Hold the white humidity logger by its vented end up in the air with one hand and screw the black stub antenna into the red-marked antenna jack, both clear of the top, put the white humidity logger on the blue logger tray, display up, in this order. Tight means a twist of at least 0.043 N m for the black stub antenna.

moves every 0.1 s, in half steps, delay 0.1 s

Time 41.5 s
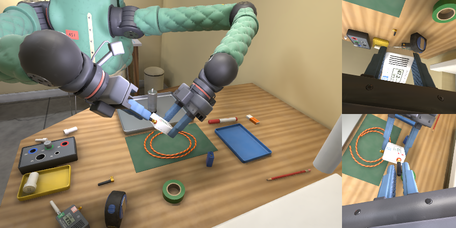C534 R490566345564570532574454451012e348552391 L503584355438572468546500411044e580522490

R498496503482480491500
hold
R498496503500500500487
hold
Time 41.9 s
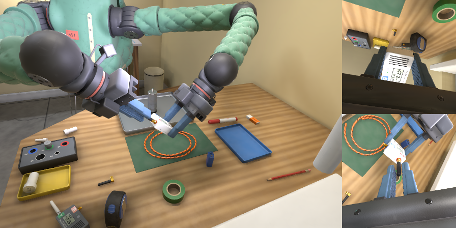C534 R491566345564570533577440478012e348554391 L503584355438572468546500411044e580523490

hold
hold
R498496503504506501500
R498496503527530514500
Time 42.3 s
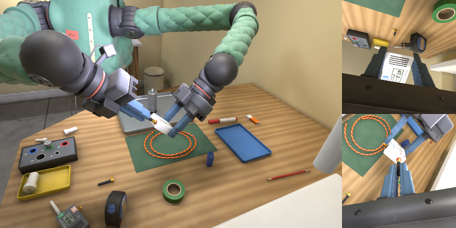C534 R491566345564570533577440478006e348553391 L503584355438572468546500411044e580523490

R498496503553558526500
R498496503567574534500
R498496503570578537500
R498496503569576535500
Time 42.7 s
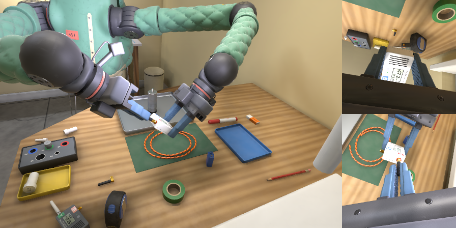C534 R491566345564570532570465437006e347551391 L503584355438572468546500411044e580523490

R499496502571578535500
R499496502570578534500e516472502 Le495500484
R499496502569578535500
R498494503569576535500
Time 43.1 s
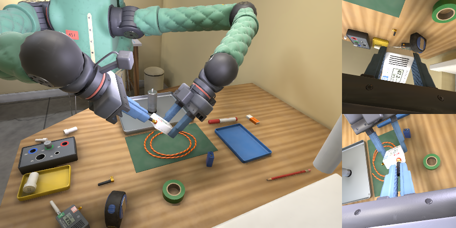C534 R491566345564570533527520406006e346545390 L503584354439572468546500411044e580523490

R498496503569576535500
R498496503570578537500
R499496502569578535500
R499496502570578537500
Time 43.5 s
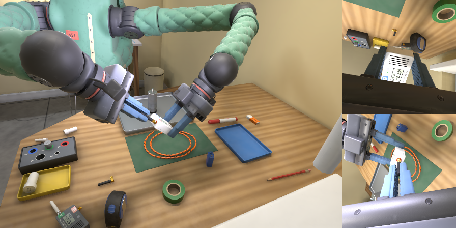C534 R491566345563570533468563429006e346538391 L503584355438572468546500411044e580523490

R499496502570578537500
R498496503569578535500
R498496503567578537500
R496496502567576537500
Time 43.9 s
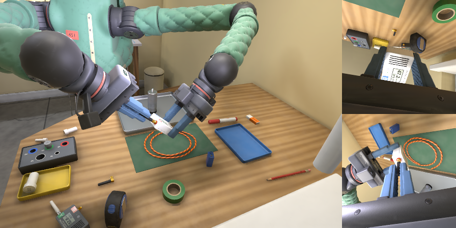C534 R491566345564569534428569495006e345531391 L503584354438572468546500411044e580523490

R497496500570576537500
R499498502570576537500e531468509
R499496502570578537500
R498494503570578537500
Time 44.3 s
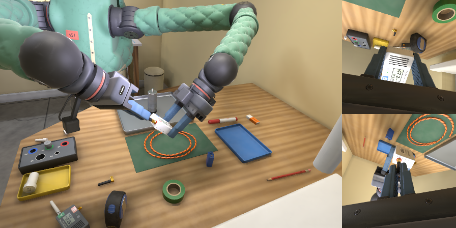C534 R491566345564569534430534562006e346523392 L503584354439572468546500411044e579522490

R498496503570576537500
R496496502570578537500
R497496500570578537500
R496496502570576537500
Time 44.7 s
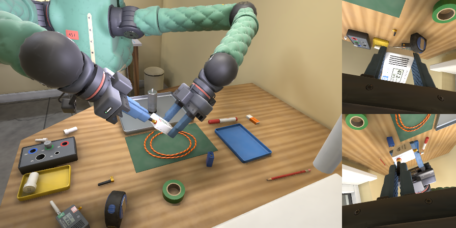C534 R491566345564569533473479594006e347514394 L503584355439572468546500411044e580522490

R498496503567572534500
R498496503543546523500
R498496503515518509500
hold
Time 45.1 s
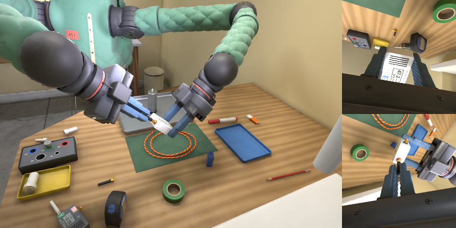C534 R491566345564569533524441577006e350506397 L503584355438572468546500411044e580523490

hold
hold
hold
R498496503500500500510
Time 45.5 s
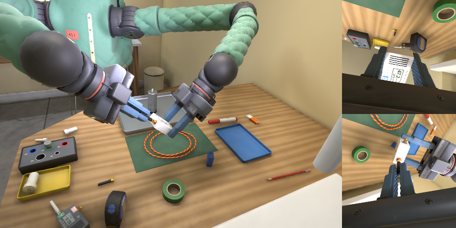C534 R491566345564569533526440576006e350506397 L503584355438572468546499411044e580523490

R498496503500500500507
hold
hold
R497496500486484492500
R497496500459454478500
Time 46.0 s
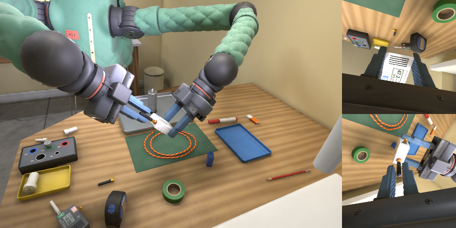C534 R491566345564569533526440576013e350506397 L503584355438572468546500411044e580523490

R496498502439432468500
R498498503430424463500
R499498504430424463500
R499496504430424463500
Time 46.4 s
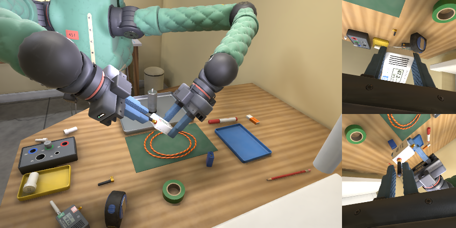C534 R490566345564569534482471594013e348513395 L503584354438572468546500411044e580523490

R498496503431426465500
R496496502430424463500
R498496503430424463500
R498498503430424463500
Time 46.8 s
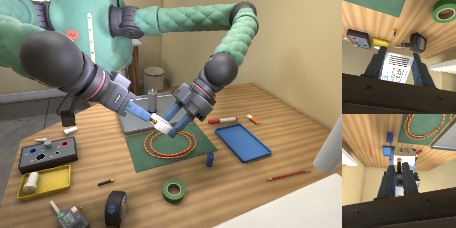C534 R491566345564569534434527570013e346522392 L503584355438572468546500411044e580523490

R498496503428422462500
R498496503430424463500
R498496503431426465500
R499496504430424463500
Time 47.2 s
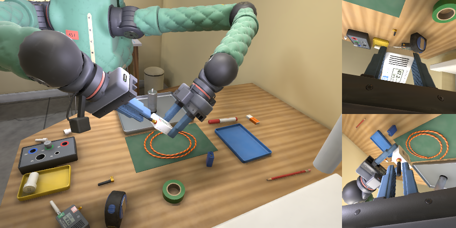C534 R490566345563570534425566505013e345530391 L503584355438572468546500411044e580523490

R498498503430424463500e520540500
R499496502430424463500
R499496502430424463500
R499498504430424463500
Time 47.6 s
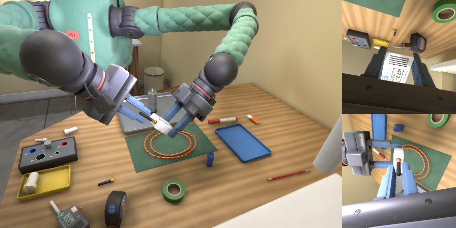C534 R490566345563570533459567438013e345537391 L503584355438572468546500411044e580523490

R498498503430424463500
R497496500430424463500
R499496502431424465500
R498496503429424465500
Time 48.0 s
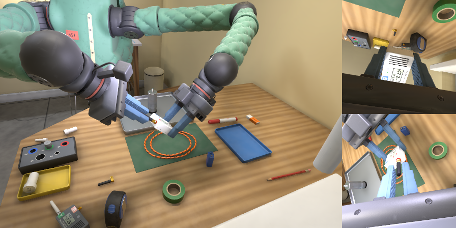C534 R491566345564570533517529406013e346544390 L503584355438572468546500411044e580523490

R498496503427424464500
R496496502428422462500
R498496503430422463500
R499496502430422463500
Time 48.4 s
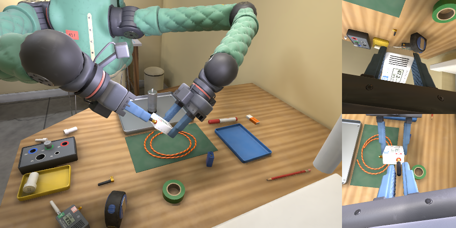C534 R490566345564570532565474428013e347550391 L503584355438572468546500411044e580523490

R500498503444440472500
R498496503471470485500
hold
R498496503500498500500
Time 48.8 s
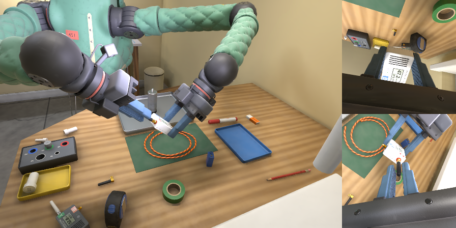C534 R491566345564569532577441474013e348554391 L503584354438572468546500411044e580523490

R500496503500500500487
R499496502500500500500
hold
hold
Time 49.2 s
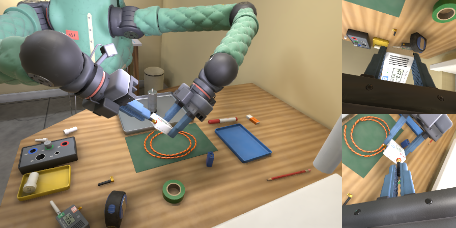C534 R491566345564570532577441475006e348554391 L503584355438572468546500411044e580523490

R498496503515516507500
R498496503541546522500
R498496503561568532500e513474500
R498496503569576535500
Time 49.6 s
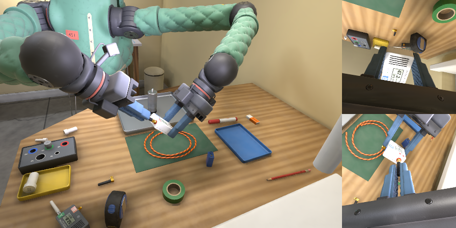C534 R491566345564570533576450458006e348553391 L503584355439572468546500411044e580523490

R498494503570578537500
R496494502570578537500
R497496500569578535500
R497498500570576534500
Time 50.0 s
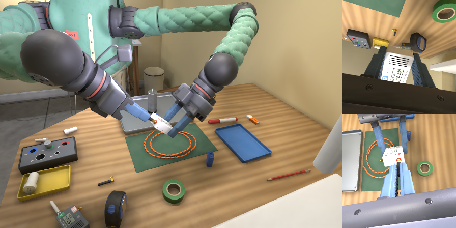C534 R491566345563570533544502410006e347546391 L503584355438572468546500411044e580523491

R497496500571578535500
R498496503569578535500
R498494503567576537500
R498494503570578537500
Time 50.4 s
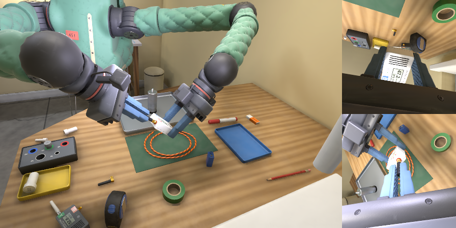C534 R491567345564570533487552416006e346541390 L503584354439572468546500411044e580523490

R499496502570578537500
R497496500569576535500
R496496502570578537500
R496496502570578537500e518466506
